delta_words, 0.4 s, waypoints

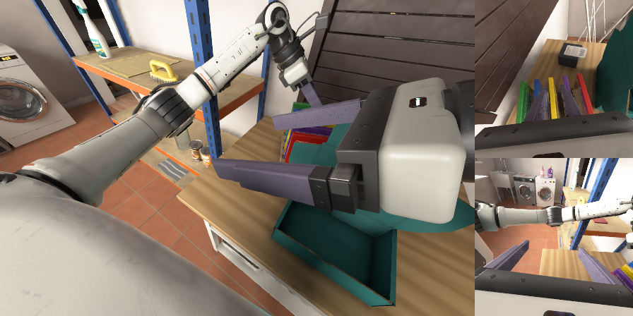R 29 148 177, -68 50 54, 64 4 77, 128. L 246 239 425, 66 74 -15, -23 1 -97, 35. Base. Camera 452, 0 72 70, 100 0 0

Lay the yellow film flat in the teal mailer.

R right 0 tipaway 0 L right 6 down 4 away 9 cw 1 B500500500
